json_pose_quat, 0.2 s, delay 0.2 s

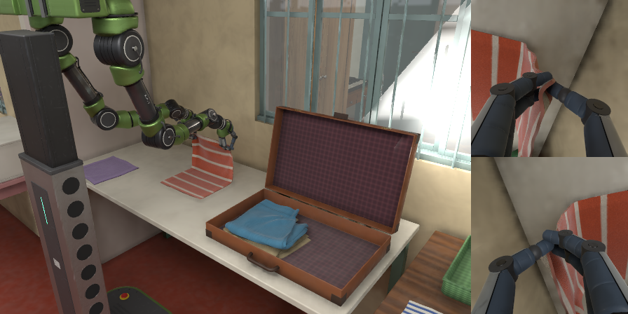R 705 -134 973, 34 0 -94, -92 17 -34, 0, tips 0 -3 140, 12 0 142, -12 9 146. L 707 132 974, 34 0 -94, 93 17 34, 0, tips 0 4 141, 12 -5 144, -12 -8 144. Base. Camera -662 -1357 1699, 69 61 -39, 65 -76 -2
{"right": {"position": [0.705, -0.134, 0.973], "rotation": [0.134, -0.633, 0.755, -0.113], "gripper": 0.000, "thumb": [0.000, -0.003, 0.140], "index": [0.012, 0.000, 0.142], "middle": [-0.012, 0.009, 0.146]}, "left": {"position": [0.707, 0.132, 0.974], "rotation": [0.132, 0.633, 0.754, 0.113], "gripper": 0.000, "thumb": [0.000, 0.004, 0.141], "index": [0.012, -0.005, 0.144], "middle": [-0.012, -0.008, 0.144]}, "base": [0.000, 0.000, 0.000]}

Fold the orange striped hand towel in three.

{"right": {"position": [0.719, -0.134, 0.957], "rotation": [0.135, -0.632, 0.755, -0.113], "thumb": [0.000, 0.016, 0.127], "index": [0.012, -0.013, 0.135], "middle": [-0.012, -0.014, 0.134]}, "left": {"position": [0.722, 0.132, 0.958], "rotation": [0.134, 0.633, 0.754, 0.113], "thumb": [0.000, -0.017, 0.127], "index": [0.012, 0.012, 0.134], "middle": [-0.012, 0.012, 0.135]}}
